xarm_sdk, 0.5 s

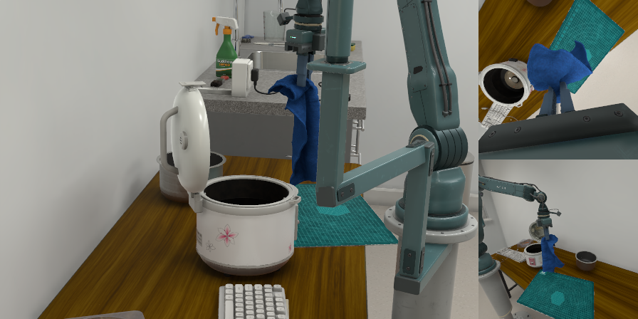R 376 -218 1111, 3 -1 -100, -17 -99 0, 9. Camera -334 1418 1444, 45 -85 -28, -88 -48 2
arm.set_servo_cartesian([375.7, -217.8, 1110.8, 179.9, -2.0, -9.6])
arm.set_gripper_position(69)

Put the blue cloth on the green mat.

arm.set_servo_cartesian([391.6, -289.6, 1010.6, 180.1, -1.4, -30.0])
arm.set_gripper_position(40)
